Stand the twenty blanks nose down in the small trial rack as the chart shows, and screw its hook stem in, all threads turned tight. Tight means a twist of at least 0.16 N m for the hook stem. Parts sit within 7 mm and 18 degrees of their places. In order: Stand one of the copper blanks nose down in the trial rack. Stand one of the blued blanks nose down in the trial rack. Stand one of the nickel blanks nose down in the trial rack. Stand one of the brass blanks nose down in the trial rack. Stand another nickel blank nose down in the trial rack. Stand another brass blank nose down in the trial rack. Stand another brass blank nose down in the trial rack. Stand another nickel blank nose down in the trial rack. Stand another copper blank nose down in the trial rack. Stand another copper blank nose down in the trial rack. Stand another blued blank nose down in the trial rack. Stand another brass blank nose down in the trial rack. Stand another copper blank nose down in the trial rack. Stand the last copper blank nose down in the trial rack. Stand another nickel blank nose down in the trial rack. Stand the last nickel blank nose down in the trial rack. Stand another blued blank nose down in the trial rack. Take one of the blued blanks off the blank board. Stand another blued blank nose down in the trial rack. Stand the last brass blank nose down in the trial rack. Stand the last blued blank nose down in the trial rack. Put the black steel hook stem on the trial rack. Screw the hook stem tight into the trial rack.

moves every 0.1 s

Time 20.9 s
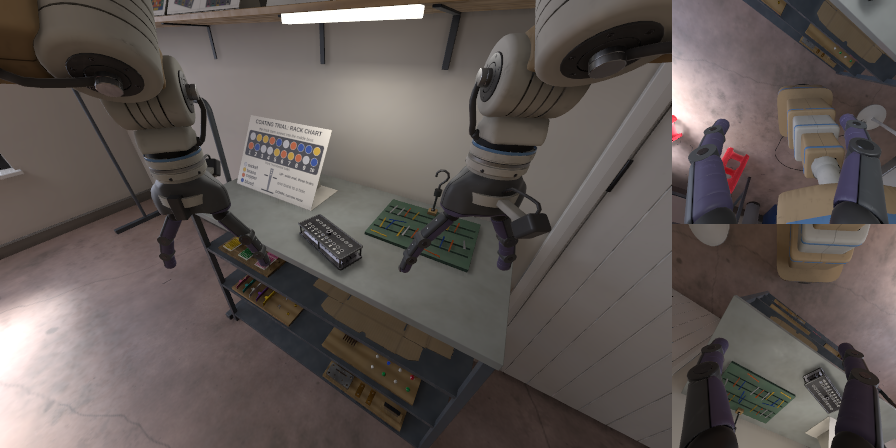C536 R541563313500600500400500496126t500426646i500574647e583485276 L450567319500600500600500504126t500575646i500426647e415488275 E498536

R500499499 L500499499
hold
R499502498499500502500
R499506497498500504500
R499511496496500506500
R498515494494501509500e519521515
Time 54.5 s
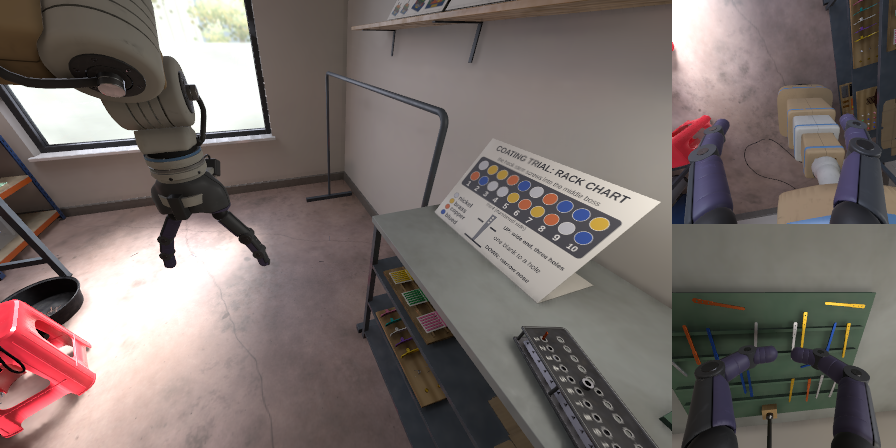C536 R661612255501600510471491595013t500485630i500515631e634521207 L450567319500600499600500504126t500575646i500426647e414489276 E498536

R542509468497492487500
R534509473497493489500
R524508481497495492500
R514506488498497495500
R505504495
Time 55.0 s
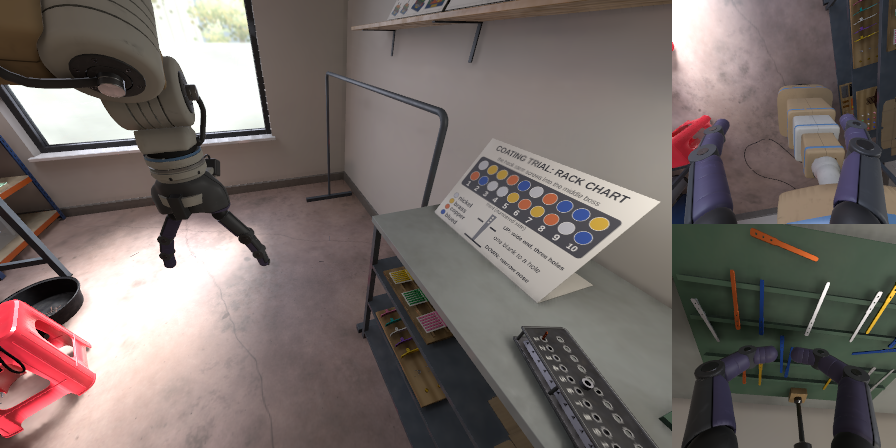C536 R675617245514599506461500592013t500485630i500515631e633520206 L449567319500600499600500504126t500575646i500426647e414489276 E498536

R501501497
R500499499500500499500
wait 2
R499499499
hold
R499500499
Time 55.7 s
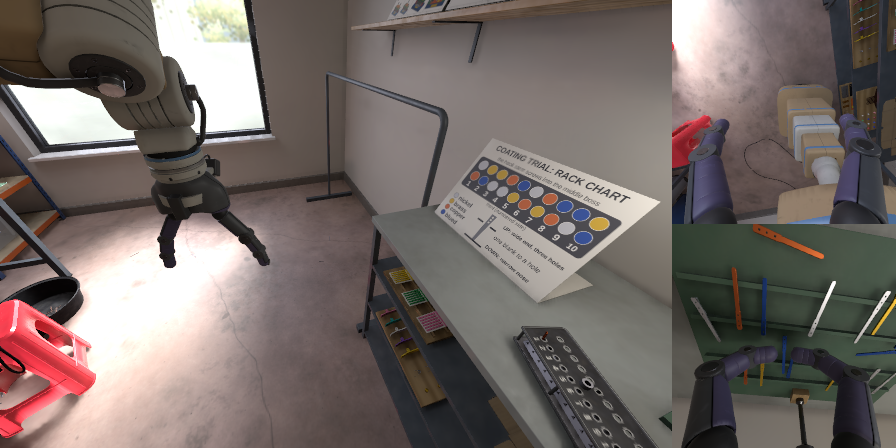C536 R676618245515599506461500592013t500485630i500515631e633521206 L450567319500600499600500504126t500575646i500426647e414489276 E498536

R499503499
R499507498
R499511498501499500500
R499510499
R499507499
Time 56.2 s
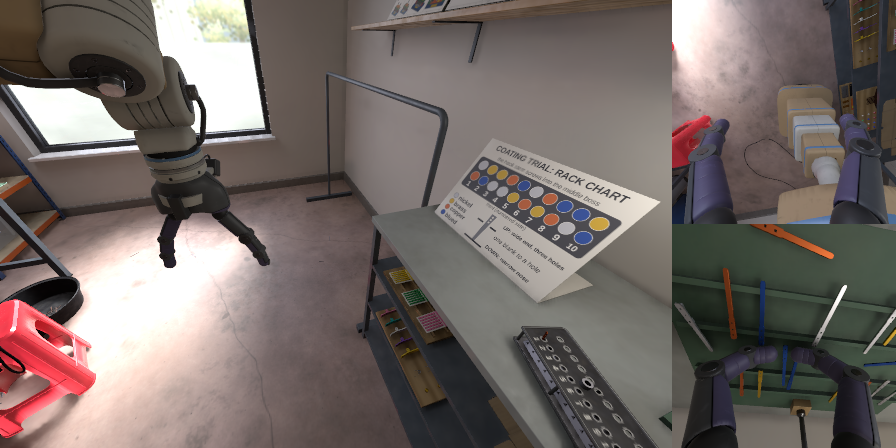C536 R676623245514599507460499592013t500485630i500515631e634523206 L450567319500600499600500504126t500575646i500426647e414489276 E498536

R499503499
hold
R499500499
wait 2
Rt500505500i500495500
hold
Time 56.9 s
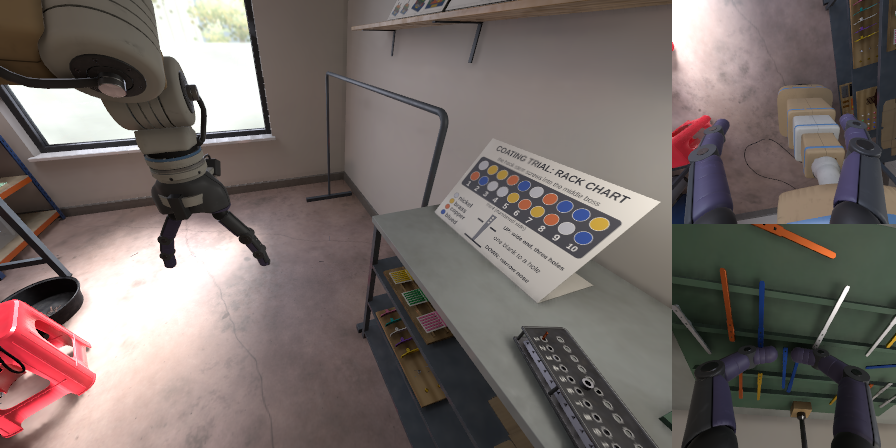C536 R676623245515599507460499592012t500486630i500514630e634523206 L450567319500600499600500504126t500575646i500426647e415489276 E498536

hold
Rt500503500i500495500
Rt500503501
Ri500496501
Rt500503501i500496501
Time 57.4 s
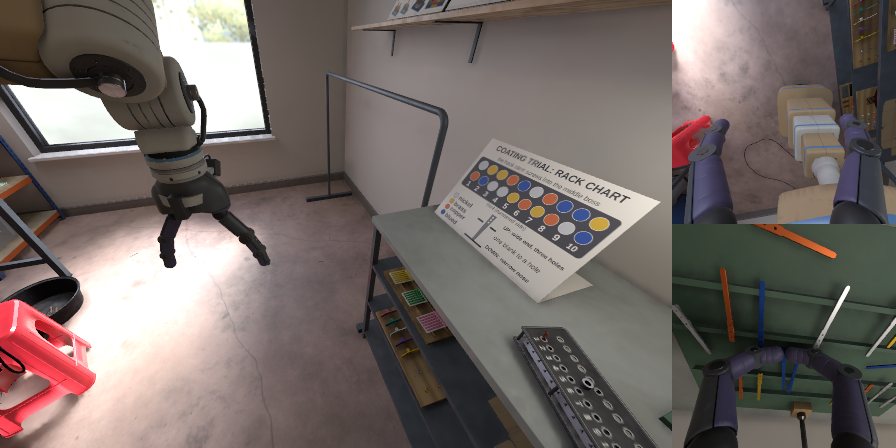C536 R676623245515599507460499592001t500491630i500509631e634523206 L450567319500600499600500504126t500575646i500426647e415489276 E498536

Rt500500499i500498499
Rt500502498i500495497
hold
R499498498i500495497
R499495498t500503499
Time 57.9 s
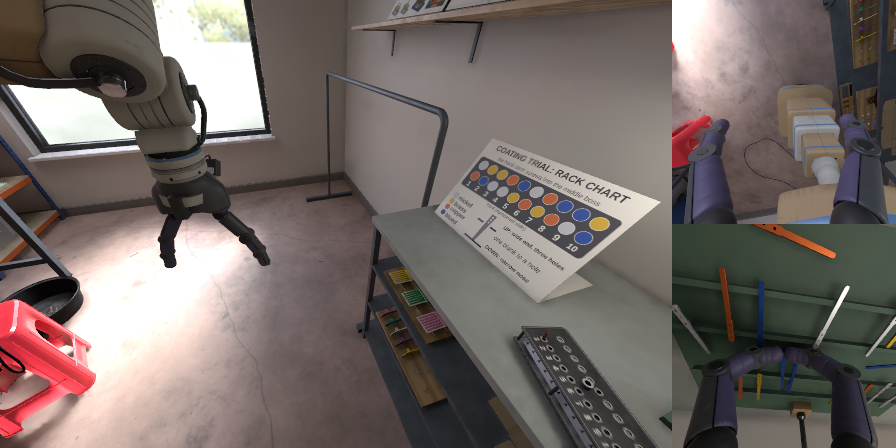C536 R676623245514599507460499592000t500491630i500508630e634523206 L450567319500600499600500504126t500575646i500426647e415489276 E498536

R499492499
R499487499t500504498i500494497
R497485501500501500500
R495485503501501502500t500505497i500492496
R489483507502503506500
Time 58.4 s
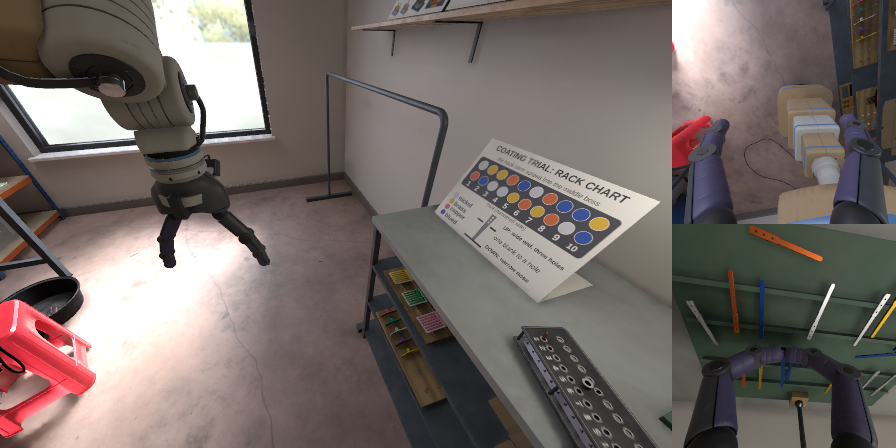C536 R675618245514599507461499592000t500491630i500508631e633520205 L449567319500600499600500504126t500575646i500426647e414489276 E498536

R481480514503505510500
R473477523505507515500
R465475529506509519500
R461474533505511522500
R459475534505511524500
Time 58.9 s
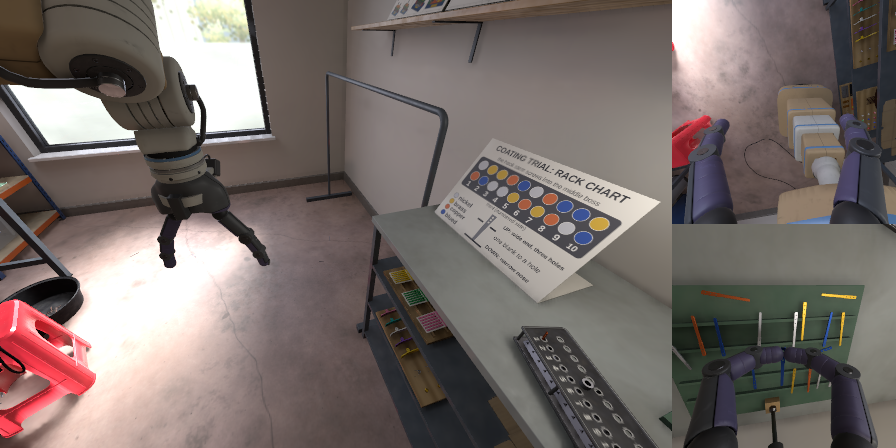C536 R659606258488598515478483596000t500491630i500507631e634519208 L450567319500600500600500504126t500575646i500426647e414489276 E498536

R457478536504511525500e506500519
R456480537504511525500e506502520
R454482537503510526500e507509518
R453485538502510527500e509519518
R454488538501510528500
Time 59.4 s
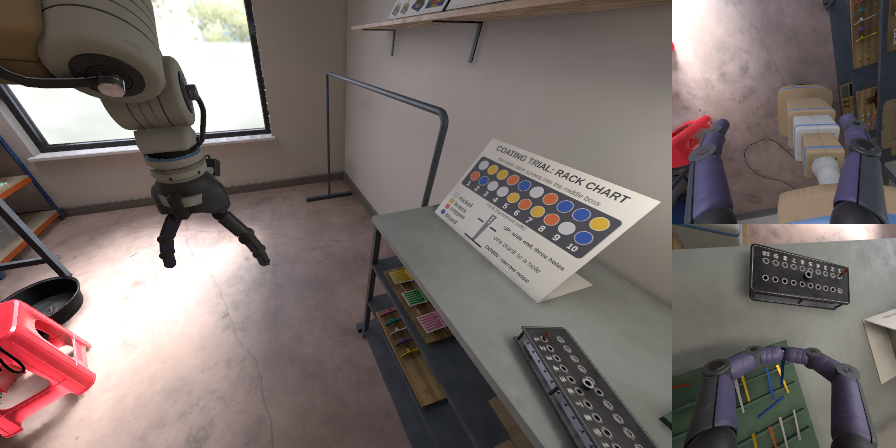C536 R635596278450583525507475596000t500491630i500507631e637523217 L450567319500600500600500504126t500575646i500426647e414489276 E498536

R455491538501509528500
R453494539500508528500
R452497539499507528500
R453500538498507528500
R457502535498506526500
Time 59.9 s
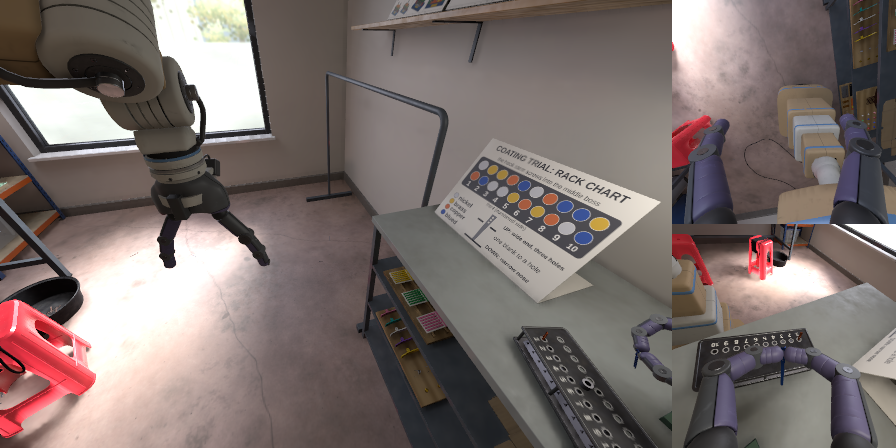C536 R610594299420551533531488594000t500491630i500507631e640537225 L450567319500600499600500504126t500575646i500426647e414489276 E498536

R462505530498504522500
R469508523499503517500
R479508514500503510500
R488506506501502505500
R495503501
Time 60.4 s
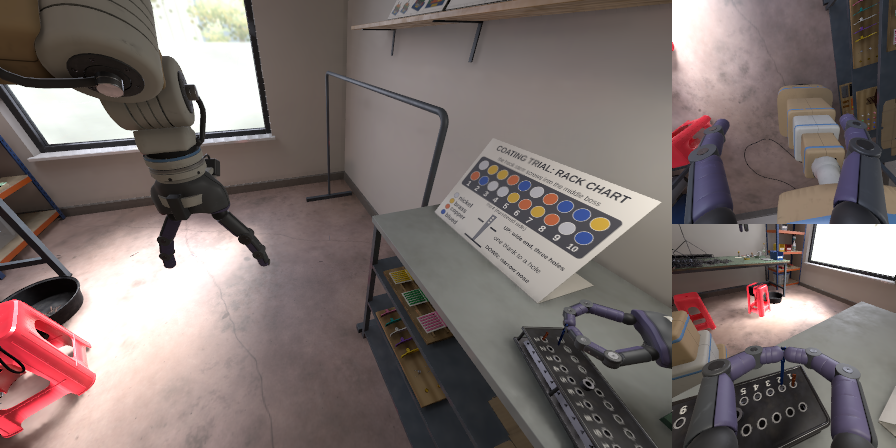C536 R596597310411530535537500593000t500491630i500507631e640543232 L450567319500600499600500504126t500575646i500426647e414489276 E498536

R498501499
R498500499500501500500
hold
hold
hold
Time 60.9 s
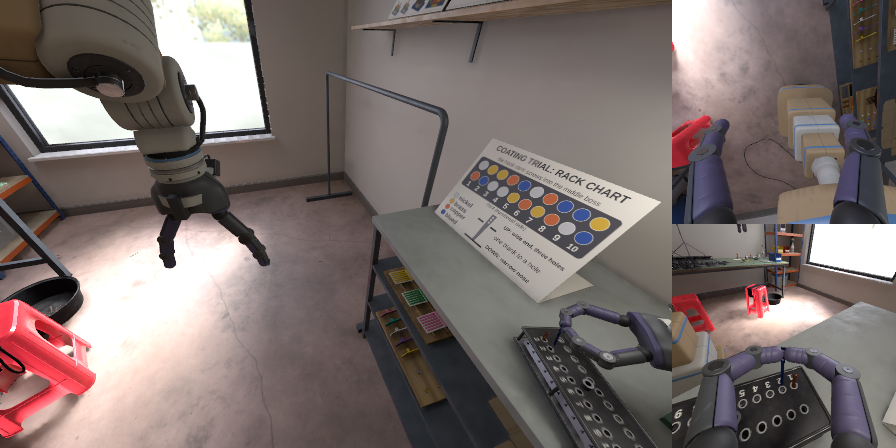C536 R596598310411529536538500593000t500491630i500507631e640543232 L450567319500600499600500504126t500575646i500426647e414489276 E498536

R498500501499500497500
R497503501498500494500
R496505501498500494500
R497506500498500495500
R499507499
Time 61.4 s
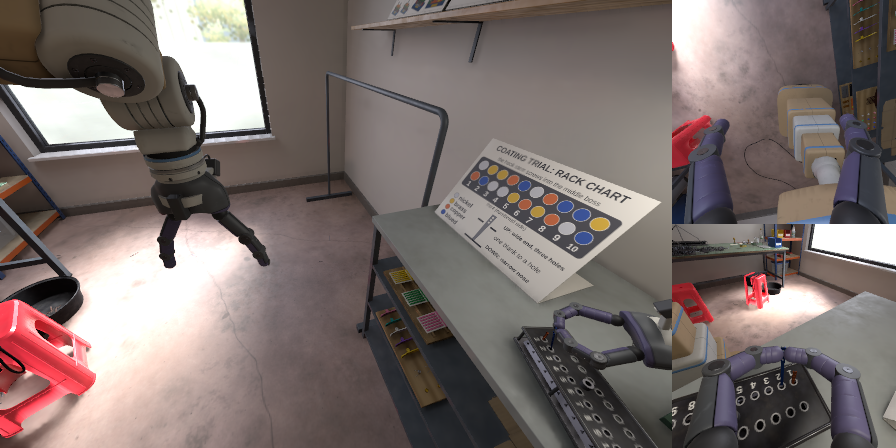C536 R595601311414537535538500593000t500491630i500507631e640543233 L450567319500600499600500504126t500575646i500426647e414489276 E498536

R501507498
R504506497499500497500
R507505496497500493500
R509504495496500489500
R509504495494500487500
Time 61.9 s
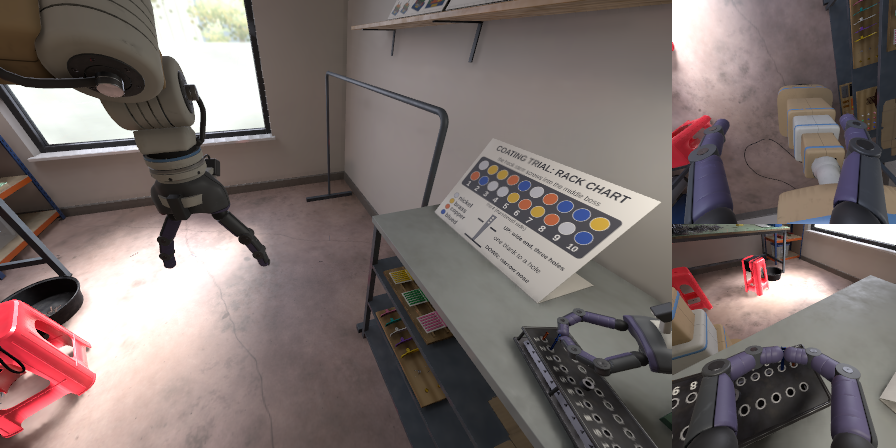C536 R599606309419548533538499593000t500491630i500507631e640542233 L450567319500600499600500504126t500575646i500426647e414489276 E498536

R505506497493500484500
R500507499493500483500
R498506499494499486500
R498504499496499490500
R498502500498500494500
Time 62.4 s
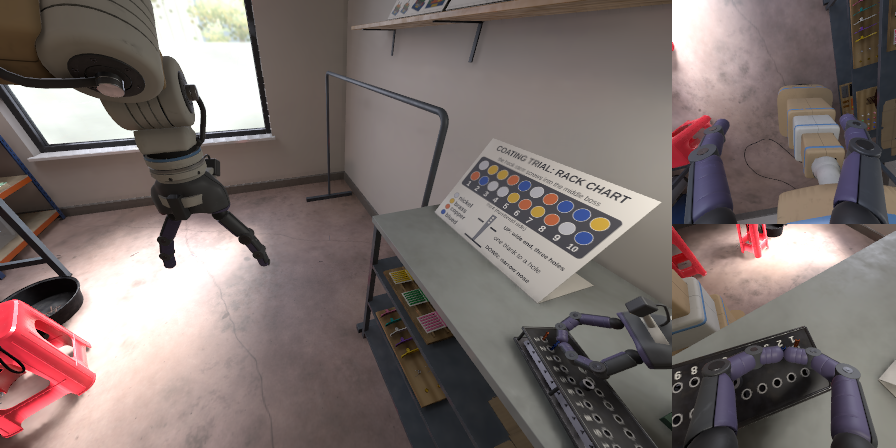C536 R600610309433569527538500593000t500491630i500507631e640541235 L450567319500600499600500504126t500575646i500426647e414489276 E498536

R499500500
R499499499499500499500
hold
hold
Rt500504497i500494496
Rt500501499i500498499
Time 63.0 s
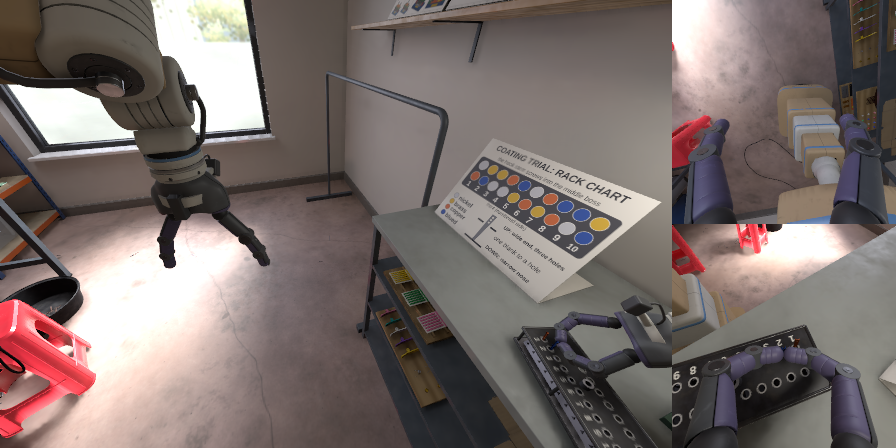C536 R600610309434570527538500593000t500491630i500507631e640541236 L450567319500600499600500504126t500575646i500426647e414489276 E498536

Rt500499500i500501500
Rt500497500i500503500
Rt500494500i500506500
Ri500507500
Ri500505500
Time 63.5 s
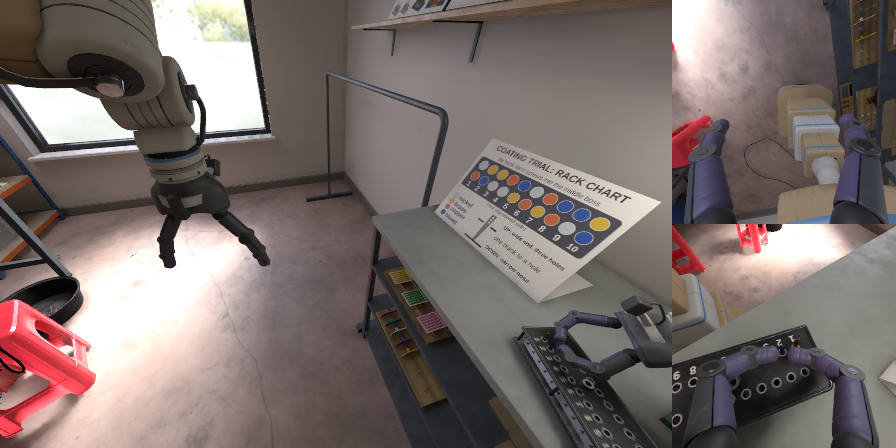C536 R600610309434570527538500593010t500486630i500512631e640541236 L450567319500600499600500504126t500575646i500426647e414489276 E498536

hold
R499498499
R500495498501500500500
R501491496502498499500
R504487490506492495500
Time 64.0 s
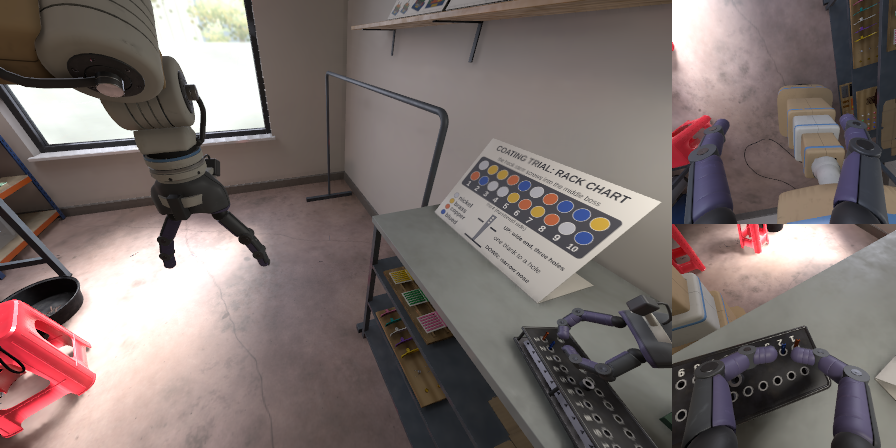C536 R600608308434570527535498594013t500485630i500515631e640541235 L450567319500600499600500504126t500575646i500426647e414489276 E498536

R508484482511485491500
R513484471518475485500
R517486462524466480500
R520489459525460478500
R522491459525457477500
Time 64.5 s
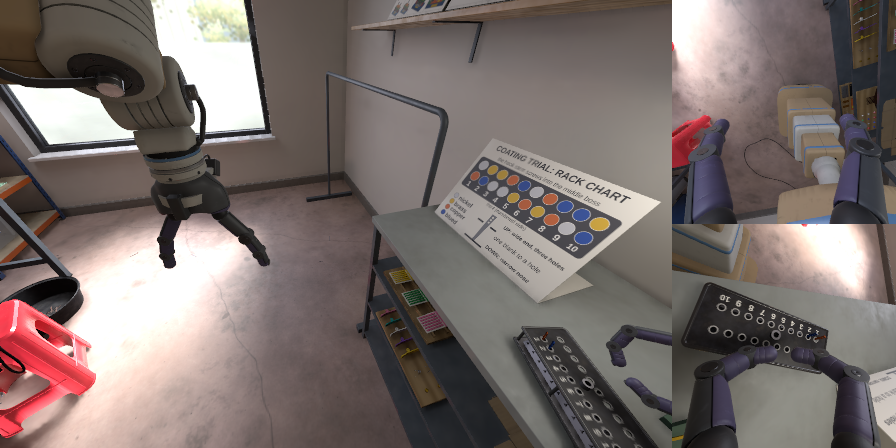C536 R610602291445580522475458587013t500485630i500515631e640539223 L450567319500600499600500504126t500575646i500426647e414489276 E498536

R524493461523456478500e495480479
R526495463521455479500e493465481
R528497464520452479500e491462485
R528498467518451479500e492473488
R531501468516450480500e493479491
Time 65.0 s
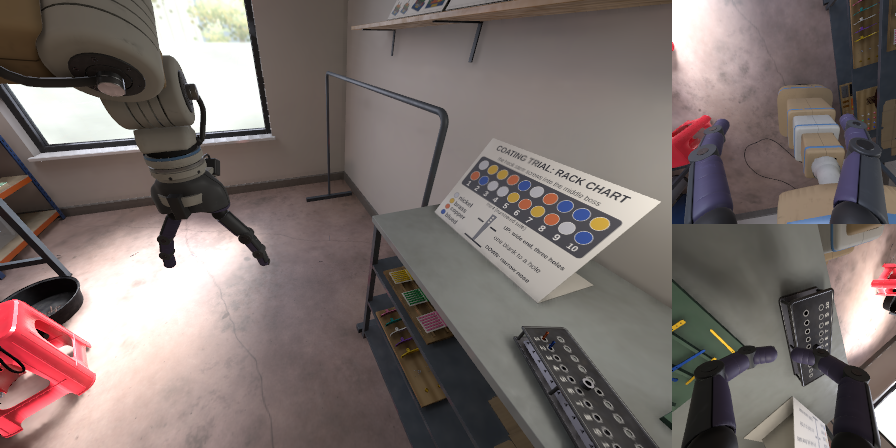C536 R626601272462591515410460515013t500485630i500515631e636524211 L450567319500600499600500504126t500575646i500426647e415489276 E498536

R532503470514451482500
R534505472513449482500
R535507473511448483500
R537509475508448484500
R539512477507447484500
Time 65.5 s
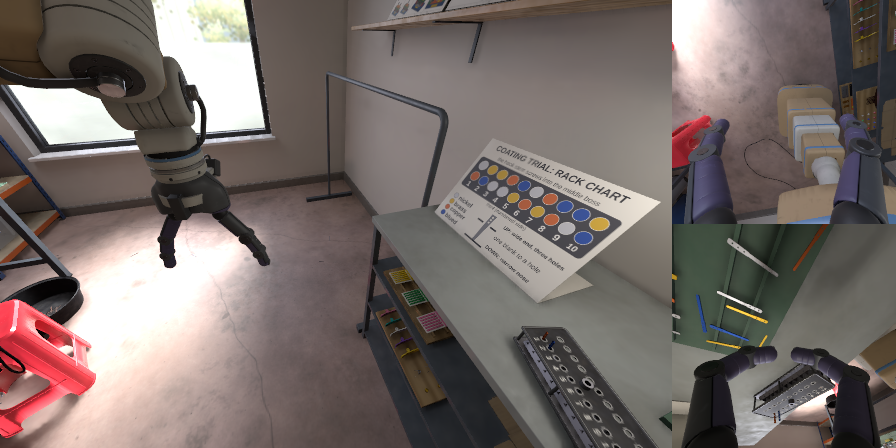C536 R646606258480598507432491427013t500485630i500515631e633515210 L450567319500600500600500504126t500575646i500426647e414489276 E498536

R539513480505448485500
R540514482503448486500
R538516484501452488500e504502514
R532516488500460490500e505506511
R522513492500472492500
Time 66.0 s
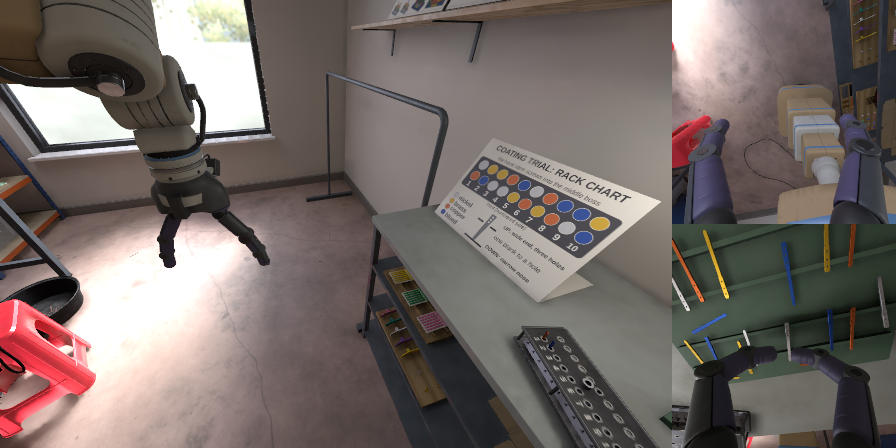C536 R666614250497600501509501400013t500485630i500515631e634513216 L450566319500600500600500504126t500575646i500426647e414489276 E498536

R510508495500486495500
R503504498500494498500
R501501499500498499500
R500499499
hold
hold
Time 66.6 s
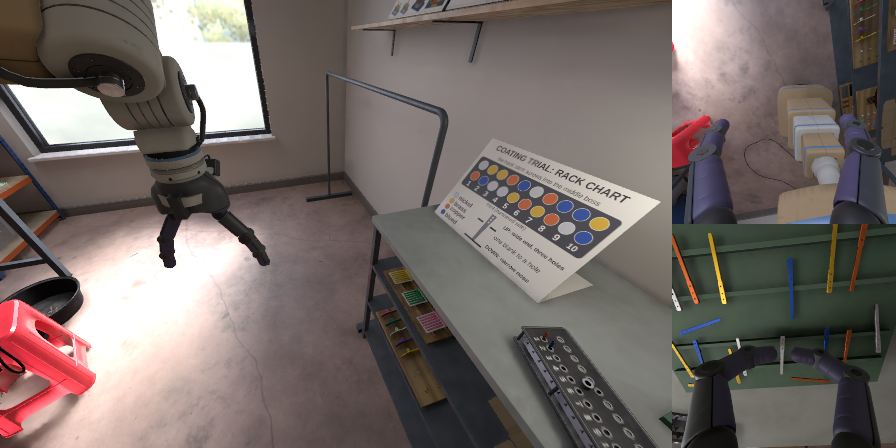C536 R668616250500600500518500402013t500485630i500515631e634514217 L450567319500600499600500504126t500575646i500426647e414489276 E498536

R500502500
R500505500
R500508500
R500509500500499499500
R500508500
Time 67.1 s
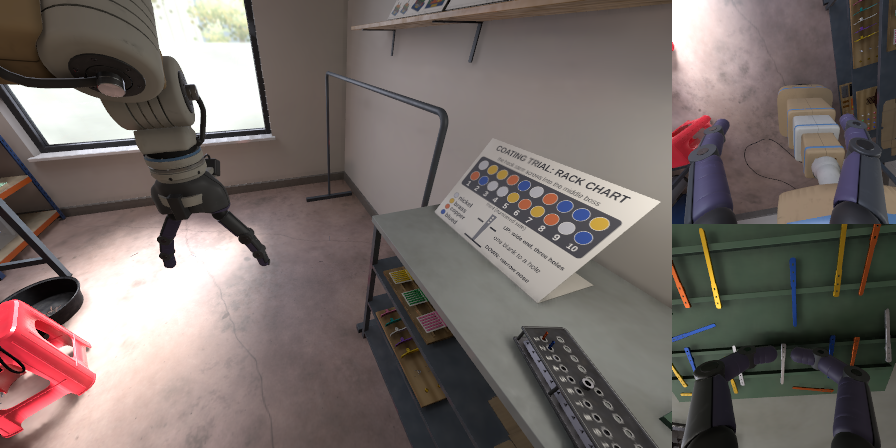C536 R668621250500600500519500402013t500485630i500515631e635516219 L450567319500600499600500504126t500575646i500426647e414489276 E498536

R499505499500500500500
hold
hold
Rt500505500i500495500
hold
Rt500505500
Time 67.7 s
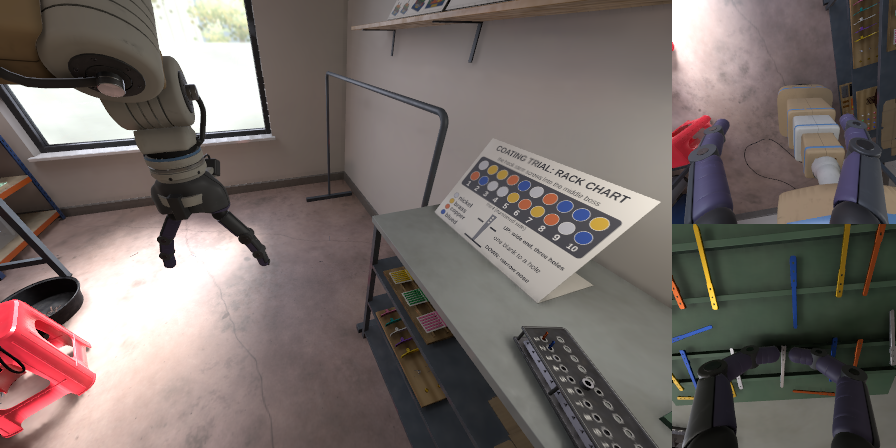C536 R669622250500600500518500402006t500488630i500512630e636517219 L450567319500600499600500504126t500575646i500426647e414489276 E498536

Rt500503500i500495500
Rt500503500
Rt500503500i500496500
Rt500499500i500499500
Rt500501499i500497498
Rt500503497i500494496
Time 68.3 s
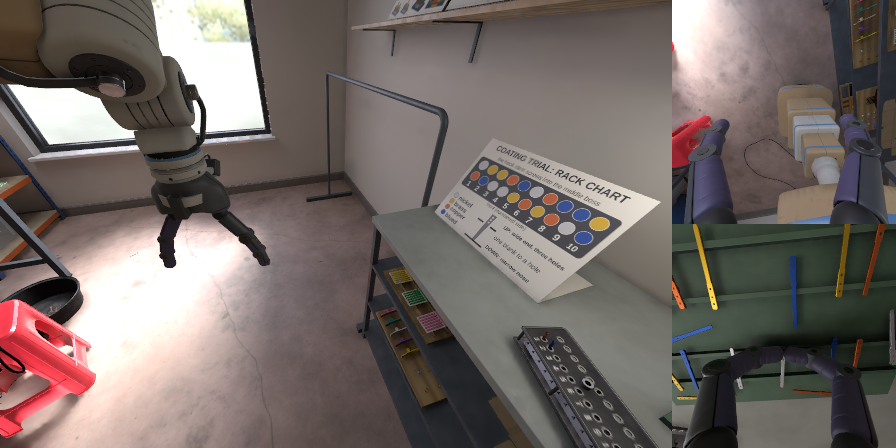C536 R669622250500600500518500402000t500491630i500508630e636517219 L450567319500600499600500504126t500575646i500426647e414489276 E498536

Rt500504497i500493496
hold
R499497500i500492496
R499494500
R497489501500502501500
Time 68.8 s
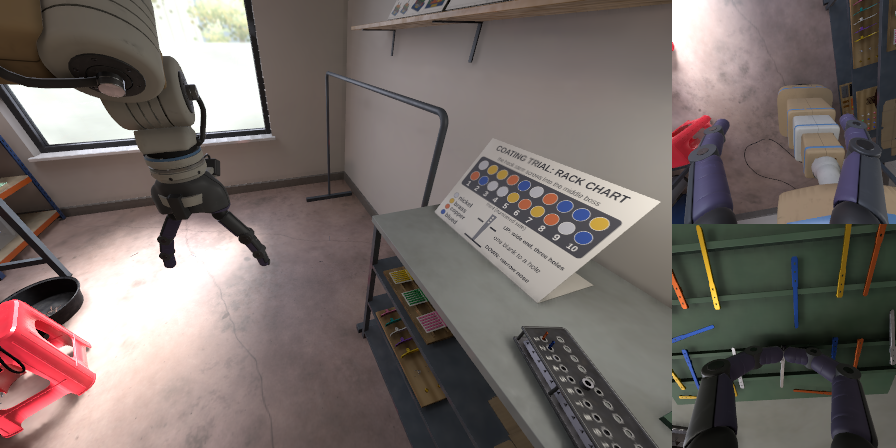C536 R669621250500600500518500402000t500491629i500508630e636517219 L450567319500600499600500504126t500575646i500426647e414489276 E498536

R494485503501507502500
R487484511501517506500
R480485519501528510500
R473486527501538514500
R469486533500544516500
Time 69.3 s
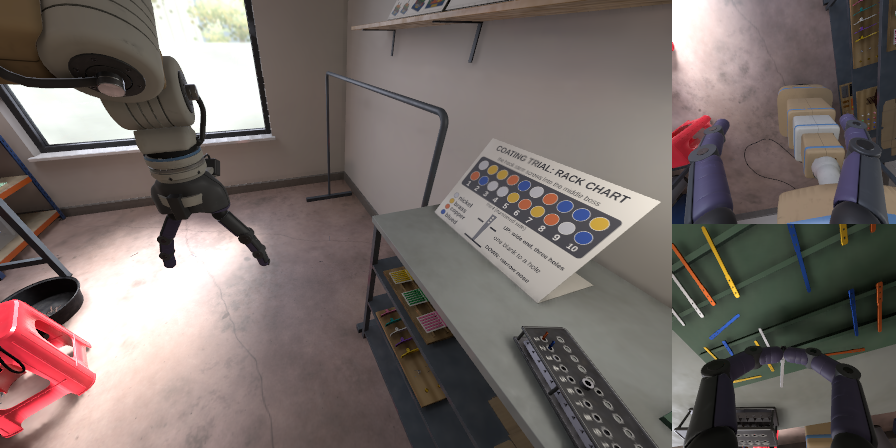C536 R660614258487599504479502402000t500491629i500507630e636517219 L450567319500600499600500504126t500575646i500426647e414489276 E498536

R466487535497547519500
R465487534494546520500
R465487534492546521500
R465486535489545523500e505514515
R466487533487543524500e504512518
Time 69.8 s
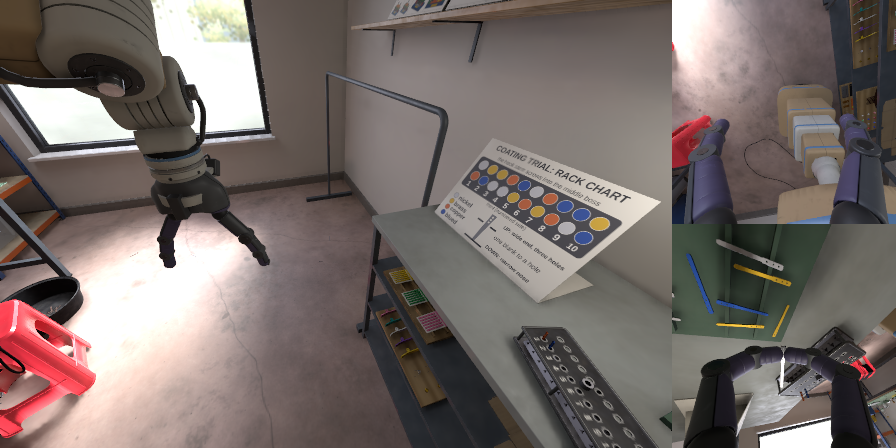C536 R641607278460591515417472452000t500491629i500507630e638525224 L450566319500600500600500504126t500575646i500426647e414489276 E498536

R466488532484542524500e504513515
R467488532482541525500
R469488531480540526500
R470489530478538527500
R471490528476536528500
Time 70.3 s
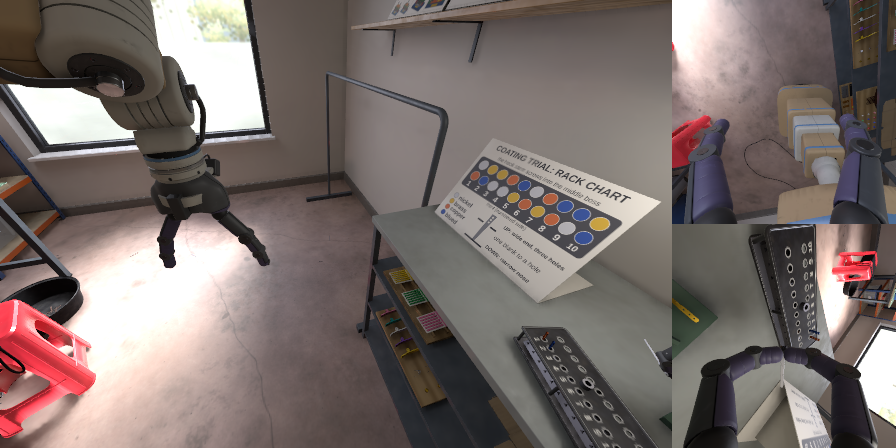C536 R624601295437574524434432532000t500491629i500507630e640533231 L450567319500600499600500504126t500575646i500426647e414489276 E498536

R473490525474533529500
R475490524472531530500
R478492521470528530500
R480493519469526530500
R483494516469523529500
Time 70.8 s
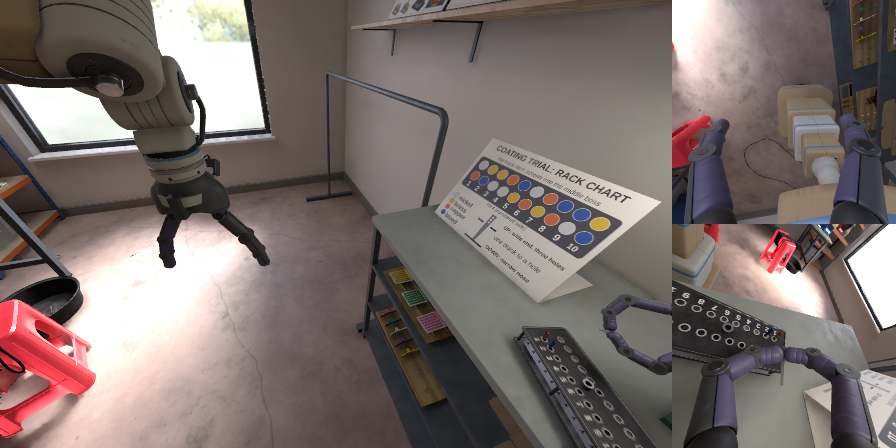C536 R611597309419549531503450587000t500491629i500507630e640540237 L450567319500600499600500504126t500575646i500426647e414489275 E498536

R485495513470520529500
R488499510474516525500
R489503507479512519500
R492505505488507511500
R495504502496503505500
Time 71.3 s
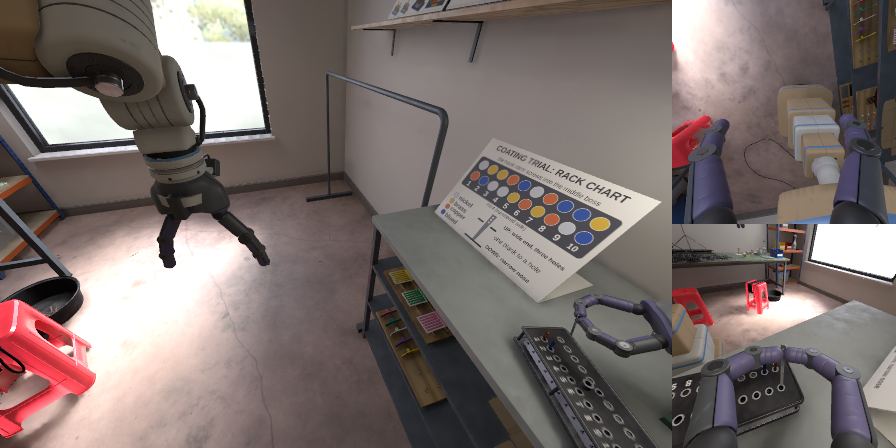C536 R604597314411530535536498593000t500491629i500507630e640543238 L450566319500600500600500504126t500575646i500426647e414489276 E498536

R497502500499502502500
R498500500
hold
R499499499
hold
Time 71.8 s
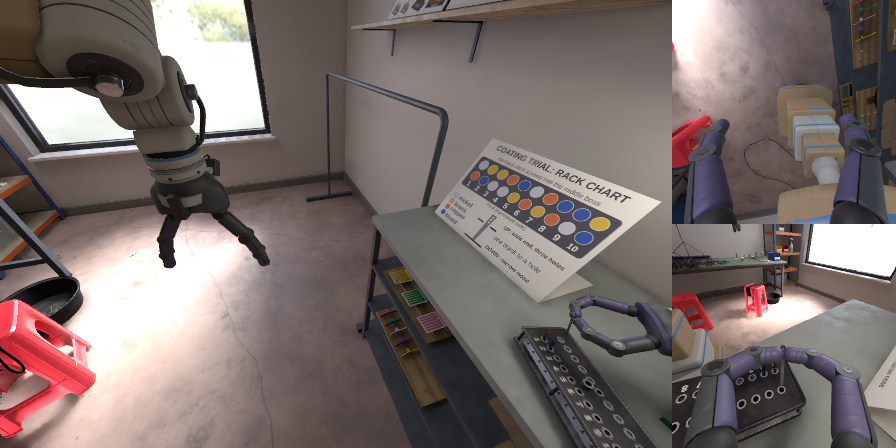C536 R604598315411529536538500593000t500491629i500507630e640543238 L450567319500600499600500504126t500575646i500426647e414489276 E498536

hold
R499501499500500499500
R498504500500500498500
R497507500
R498508499500500499500
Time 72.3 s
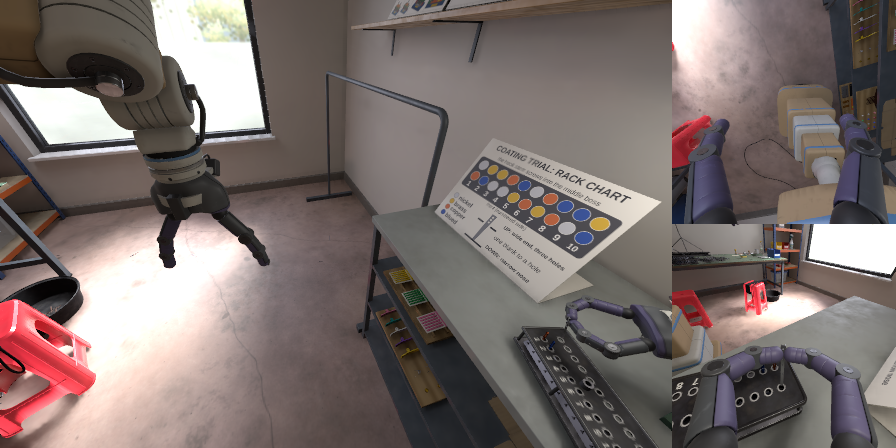C536 R603601315412531536538500593000t500491629i500507630e640544239 L450567319500600499600500504126t500575646i500426647e414489276 E498536

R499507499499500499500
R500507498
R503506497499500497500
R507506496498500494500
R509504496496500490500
